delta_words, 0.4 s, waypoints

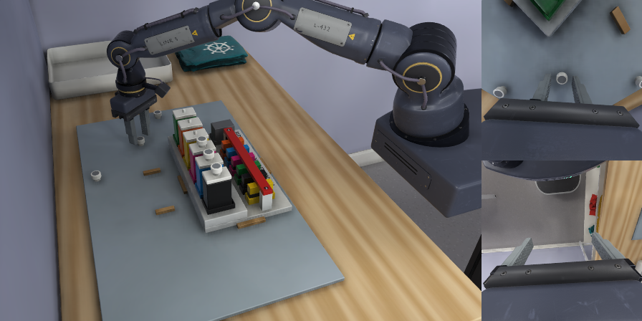R 438 262 1100, 0 100 0, -94 0 -35, 110. L -253 605 932, 0 100 0, -49 0 -87, 38. Base. Camera 644, 0 59 81, 100 0 0

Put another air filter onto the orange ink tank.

R right 0 tipaway 0 L down 13 tipaway 0 B500500500
